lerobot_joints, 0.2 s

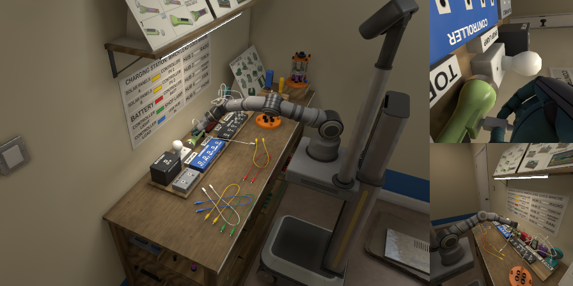R joints -20 70 -41 61 -70 -60 26, 701 113 85, 65 8 -75, 3 99 12, 3, tips 13 27 90, 15 48 93, 5 38 53. Torso joints 572. Base. Camera -6 1222 1002, 37 -71 -60, -89 -46 0
{"j1.pos": -20.0, "j2.pos": 69.8, "j3.pos": -40.5, "j4.pos": 60.6, "j5.pos": -69.9, "j6.pos": -60.3, "j7.pos": 25.7, "grip.pos": 4, "thumb_x.pos": 12.6, "thumb_y.pos": 27.4, "thumb_z.pos": 90.2, "index_x.pos": 15.1, "index_y.pos": 48.4, "index_z.pos": 92.6, "middle_x.pos": 5.4, "middle_y.pos": 38.0, "middle_z.pos": 52.8, "t1.pos": 572.1, "forward.pos": 0.0, "left.pos": 0.0, "turn_left.pos": 0.0}

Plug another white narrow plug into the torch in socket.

{"j1.pos": -20.3, "j2.pos": 68.8, "j3.pos": -40.8, "j4.pos": 61.7, "j5.pos": -70.3, "j6.pos": -60.6, "j7.pos": 25.7, "grip.pos": 0, "thumb_x.pos": 16.5, "thumb_y.pos": 39.9, "thumb_z.pos": 84.6, "index_x.pos": 18.1, "index_y.pos": 35.0, "index_z.pos": 84.4, "middle_x.pos": 5.4, "middle_y.pos": 37.9, "middle_z.pos": 52.9, "t1.pos": 572.0, "forward.pos": 0.0, "left.pos": 0.0, "turn_left.pos": 0.0}
